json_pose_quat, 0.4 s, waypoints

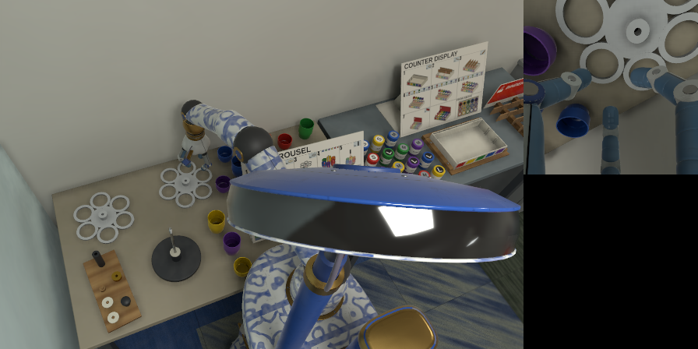R 644 144 89, 0 0 -100, 92 38 0, 44, tips 0 -30 147, 26 15 147, -26 15 147. Base. Camera -230 369 1298, 51 -28 -82, -39 -92 7
{"arm": {"position": [0.644, 0.144, 0.089], "rotation": [0.000, 0.555, 0.832, 0.002], "gripper": 0.044, "thumb": [0.000, -0.030, 0.147], "index": [0.026, 0.015, 0.147], "middle": [-0.026, 0.015, 0.147]}, "base": [0.000, 0.000, 0.000]}

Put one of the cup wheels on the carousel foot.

{"arm": {"position": [0.633, 0.183, 0.084], "rotation": [0.000, 0.458, 0.889, 0.002], "thumb": [0.000, -0.029, 0.146]}}
